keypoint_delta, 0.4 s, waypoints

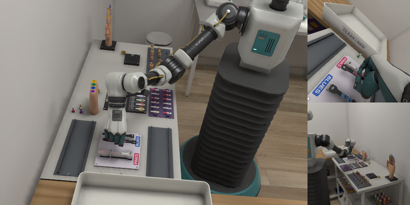R -37 799 744, 1 100 0, 8 0 -100, 0, tips 18 36 106, 19 56 108, 7 44 66, -10 42 59, -21 40 54. Base. Camera 854, 7 63 78, 99 -11 0

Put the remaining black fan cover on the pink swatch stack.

R491506468499500498495500498t501503499i500498498m500500500r500500500l500500500 B500500500
